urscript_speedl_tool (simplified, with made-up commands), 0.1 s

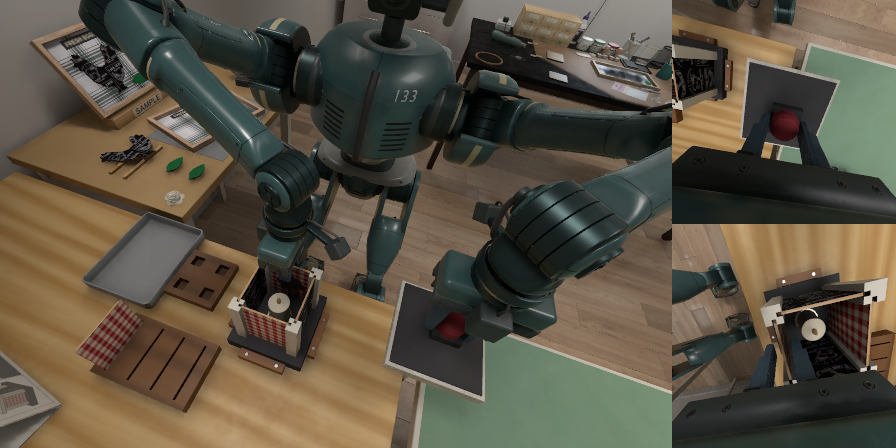R -29 471 274, 0 100 0, -32 0 -95, 23. L 196 376 145, -1 100 0, 95 1 -32, 39. Base. Camera 610, 9 78 62, 99 -11 0

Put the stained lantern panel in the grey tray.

right: speedl(in_tool([-0.004, 0.002, 0.042, 0.00, 0.00, 0.00]), a=5)
right: rq_move(218)
left: speedl(in_tool([0.000, 0.000, 0.000, 0.00, 0.00, 0.00]), a=5)
left: rq_move(187)
set_base([0.000, 0.000, 0.00])
